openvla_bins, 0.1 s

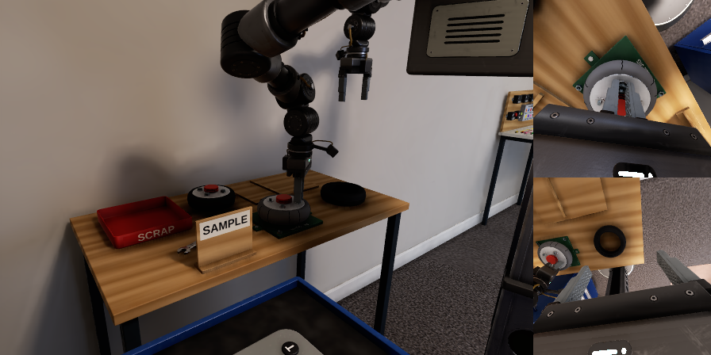R 285 -264 1116, -1 95 30, 76 -19 62, 110. L 89 53 945, -1 95 30, -28 29 -91, 12. Base. Camera 1255, 1 -95 -30

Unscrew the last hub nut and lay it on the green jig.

128 128 128 128 128 128 255 128 127 128 129 87 115 18 128 128 128
